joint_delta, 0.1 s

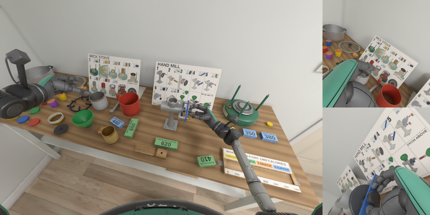R joints 5 13 2 74 112 -44 -12, 530 -162 160, 25 97 1, 97 -25 -3, 36, tips 15 22 124, 24 72 125, 6 72 125, -10 40 66, -22 39 59. L joints -16 53 20 134 37 -56 94, 468 302 367, 58 -58 -57, -71 -70 -1, 96, tips 15 12 123, 21 -106 124, 4 -106 125, -13 -107 122, -28 -104 102. Torso joints 448. Base. Head 0 46. Camera 81 0 649, 70 0 -72, 0 -100 0

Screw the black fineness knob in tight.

R547433579390566374218501t500500500i500500500m500500500r499500500l500499499 L501500499500499500501500m500500500 B500500500
